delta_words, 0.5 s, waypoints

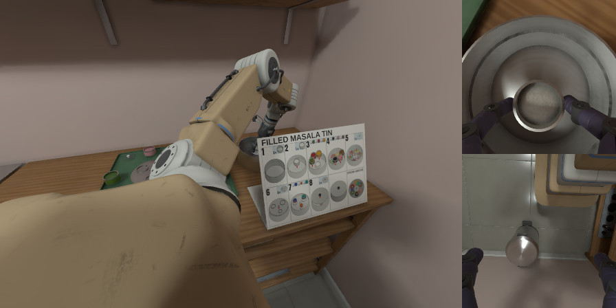R 298 376 -227, 0 100 0, -26 0 96, 126, tips 0 -74 146, 0 74 147. L 133 419 644, -21 96 18, 67 1 74, 52, tips 0 34 146, 0 -34 146. Base. Head 75 35. Camera 501, 0 58 81, 100 0 0

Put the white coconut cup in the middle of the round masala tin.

R right 0 L down 40 tipaway 0 close 15t500489498i500517496 B500500500 E499500
